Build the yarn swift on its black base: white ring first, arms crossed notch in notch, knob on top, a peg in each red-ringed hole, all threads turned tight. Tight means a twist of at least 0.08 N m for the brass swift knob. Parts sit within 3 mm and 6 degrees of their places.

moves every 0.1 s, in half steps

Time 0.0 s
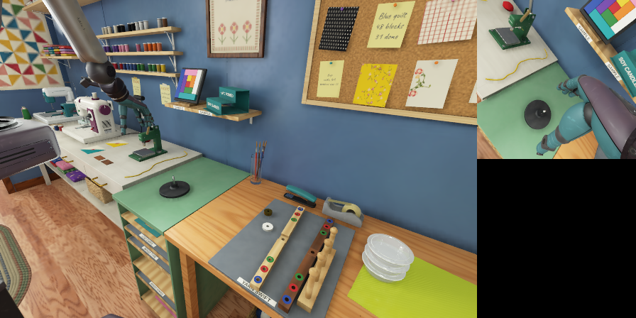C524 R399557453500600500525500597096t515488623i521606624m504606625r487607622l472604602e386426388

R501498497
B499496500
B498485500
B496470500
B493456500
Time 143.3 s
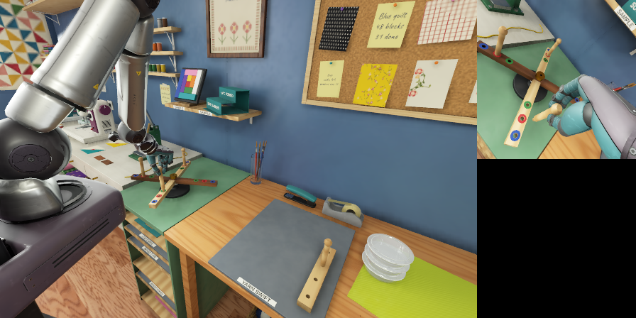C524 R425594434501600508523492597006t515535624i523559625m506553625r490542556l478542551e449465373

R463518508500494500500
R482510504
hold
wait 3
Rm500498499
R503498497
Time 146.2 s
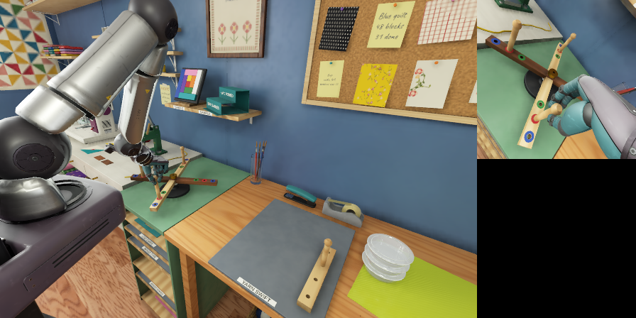C524 R420604434501600508521492598005t515536623i524558625m506553624r490542556l478542551e453476385

R503520495t502515495i498490496
Rm500497499
hold
hold
hold
R501490504494500500500
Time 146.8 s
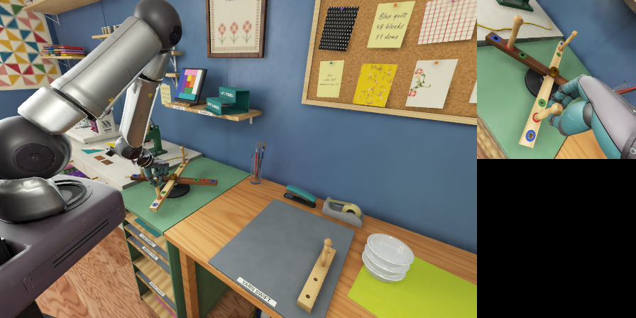C524 R421606434501600508521492597004t514537623i525558625m506552624r490542556l478542551e455479387

R503480509490500501500t503510497i498491497m500498499
R501480510490500501500t501504499i499497499m500499500
Rt500499500i500501500m500501500
Rt500497500i500503500m500503500
Rt500495500i500505500m500505500
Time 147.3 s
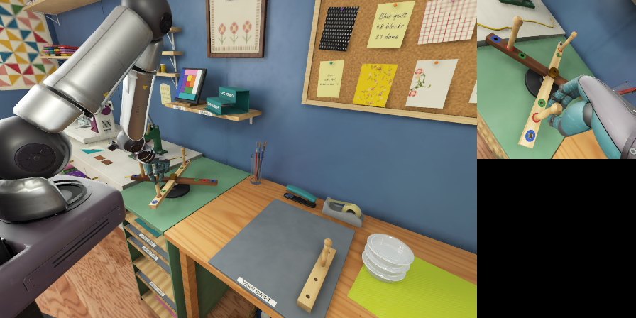C524 R421604435500600502521498598007t514535624i525560625m506553625r490542556l478542551e450474385

Rt500489500i500511500m500515500r500500503l500500503
Rt501492500i499509500m500515500r500499504l500499503
Rt501495501i499504500m500510501r500500505l501498506
Rr500499505l500499504
Rr500500503l500500503
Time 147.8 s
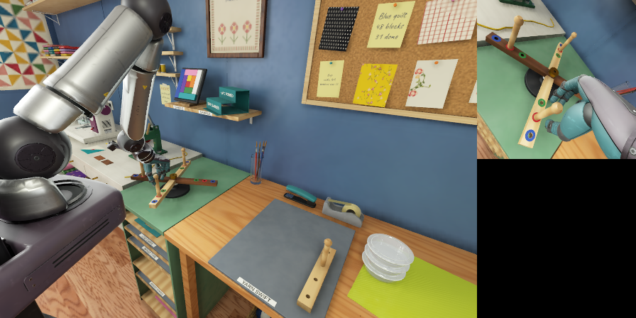C524 R421604435500600502521498598030t515525624i524570625m506570625r490542562l479540556e450474385

R499494498r500500502l500500502
R499474498r500500502
R501450497e473454458
R513430496498500501500r500499501l500500501
R529424492496504501500t500499500i500501500m501501500r500499501
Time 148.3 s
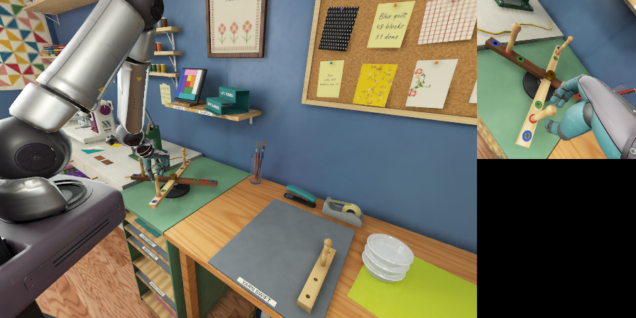C524 R421598435500600502521498598030t515525625i524570625m506570626r490541565l478540559e446467379

R559440487496508501500l501499501
R582462481496510501500
R586484480498510501500
R574494482500508500500
R566498482500508500500
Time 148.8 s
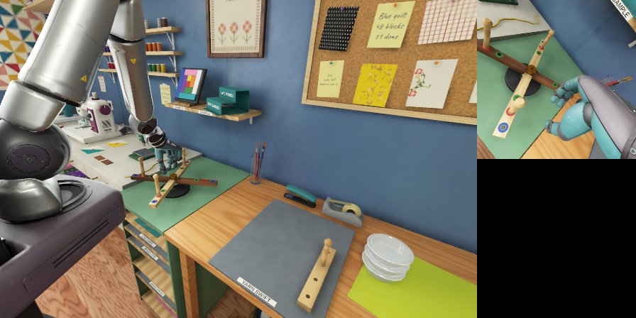C524 R436590432500600500527500596032t515524625i524571625m507571626r490540566l479539560e444460366

R567498480500508500500
R589498468499510498500
R609498455499514498500e546506441
R627500443500516500500e552508428
R634498434500518500500e551512420
